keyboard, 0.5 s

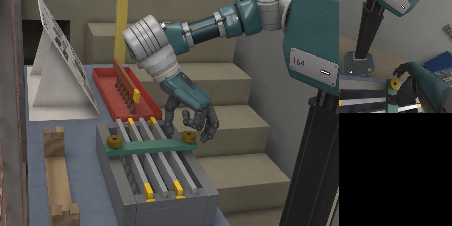R 81 427 814, 0 100 -1, 99 0 -14, 58, tips 15 10 124, 24 83 126, 6 83 125, -10 40 66, -22 39 59. Base. Camera 549, 4 43 90, 100 -10 0

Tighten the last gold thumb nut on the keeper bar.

> d1 f2 s4 x10 thumb 0 5 0 index 0 -4 0 middle -1 -5 0
